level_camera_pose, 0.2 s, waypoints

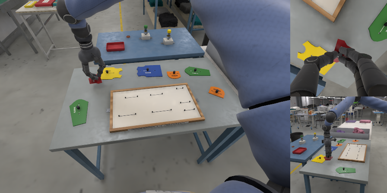R -283 523 622, 0 100 0, -79 0 -61, 1, tips 0 -13 176, 15 10 178, -15 10 178. Base. Camera 605, 0 76 66, 100 0 0
R429631405500600500421500439001t500500500i500500500m500500500 B500500500

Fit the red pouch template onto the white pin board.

R439629405500600499430499429000t500505498i500497499m500497499
